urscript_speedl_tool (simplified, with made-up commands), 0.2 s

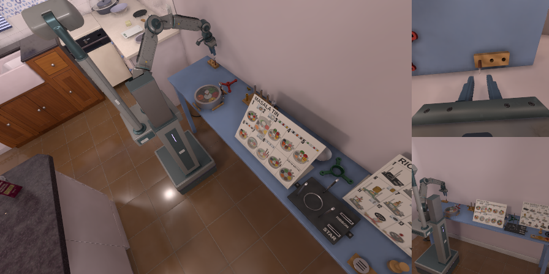R -96 858 1370, 14 99 9, -55 0 83, 26. Base. Camera 993, -15 82 55, 98 18 0

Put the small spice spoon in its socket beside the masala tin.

speedl(in_tool([0.003, -0.002, 0.055, 0.00, 0.00, 0.00]), a=5)
rq_move(206)
set_base([0.000, 0.000, 0.00])
